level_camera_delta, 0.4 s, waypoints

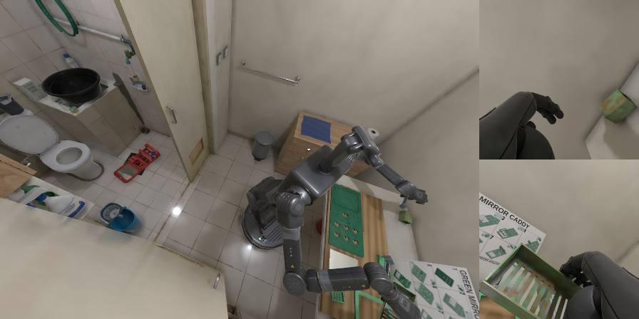R 713 803 -166, 33 89 -32, 65 -46 -61, 69, tips 16 2 125, 20 87 126, 4 87 125, -13 86 121, -28 89 109. L 1188 902 339, 46 84 28, -83 30 48, 64, tips 15 -8 124, 24 -87 126, 6 -86 125, -10 -40 66, -22 -39 60. Base. Camera 1964, 8 84 54, 100 -9 0

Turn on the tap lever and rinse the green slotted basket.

R499500500500500500485t498526498i501485499m500493499r500495500l500501500 L501500511500499500499t500501500i500500500m500500500r499500500l501500500 B499500492
